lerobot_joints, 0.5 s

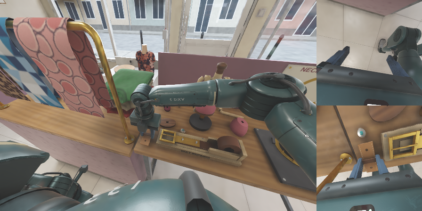R joints 96 -10 -102 83 -83 78 -87, 363 138 818, 1 0 -100, -1 -100 0, 37. L joints 70 89 -148 134 19 -46 77, 105 340 607, -1 0 -100, -1 -100 0, 110. Torso joints 283. Base. Camera 111 22 1220, 73 19 -65, 26 -97 0
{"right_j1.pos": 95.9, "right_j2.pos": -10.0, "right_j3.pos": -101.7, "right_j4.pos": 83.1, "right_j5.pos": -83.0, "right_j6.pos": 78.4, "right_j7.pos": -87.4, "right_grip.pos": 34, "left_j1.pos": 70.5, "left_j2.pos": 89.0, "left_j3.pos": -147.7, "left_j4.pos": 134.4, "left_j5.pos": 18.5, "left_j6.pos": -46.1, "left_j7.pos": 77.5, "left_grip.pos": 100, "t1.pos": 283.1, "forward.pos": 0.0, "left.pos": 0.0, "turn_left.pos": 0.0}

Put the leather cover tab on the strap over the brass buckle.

{"right_j1.pos": 101.5, "right_j2.pos": 5.0, "right_j3.pos": -101.1, "right_j4.pos": 98.0, "right_j5.pos": -80.0, "right_j6.pos": 78.8, "right_j7.pos": -48.6, "right_grip.pos": 18, "left_j1.pos": 70.5, "left_j2.pos": 89.1, "left_j3.pos": -147.7, "left_j4.pos": 134.4, "left_j5.pos": 18.5, "left_j6.pos": -46.0, "left_j7.pos": 77.4, "left_grip.pos": 100, "t1.pos": 283.1, "forward.pos": 0.0, "left.pos": 0.0, "turn_left.pos": 0.0}
